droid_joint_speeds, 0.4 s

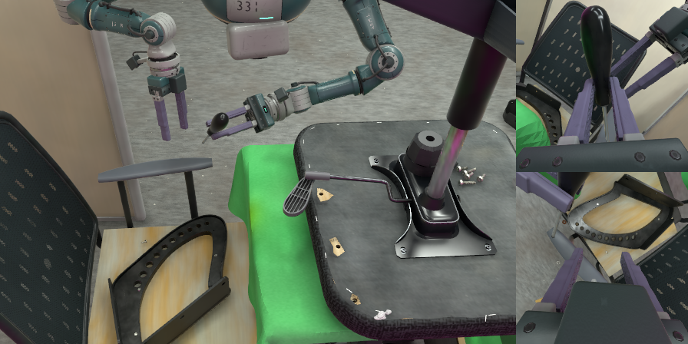R joints 80 60 -86 130 71 -80 11, 317 -173 831, 25 9 -96, 85 -50 18, 53. L joints 38 35 -93 107 -85 -27 -19, 315 -84 834, 52 -85 0, -69 -42 58, 21. Torso joints 460. Camera 1210 28 1623, -70 -1 -72, -3 100 2

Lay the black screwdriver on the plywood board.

[0.12, -0.54, 0.28, 0.11, 0.01, -0.21, 1.53, 0.34, -0.07, -0.02, -0.03, -0.06, -0.12, -0.06, 0.18, 1.00, 0.000]
